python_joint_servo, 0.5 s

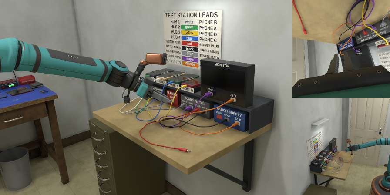R joints -1 -1 111 -62 36 81, 780 -99 158, 67 -51 -55, 61 79 1, 17. Camera 67 -878 535, 59 74 -33, 77 -64 -7
arm.servo_j([-0.025, -0.011, 1.945, -1.085, 0.632, 1.415])
arm.gripper.move(0.017)

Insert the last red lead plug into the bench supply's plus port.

arm.servo_j([0.001, 0.030, 1.958, -1.146, 0.957, 1.710])
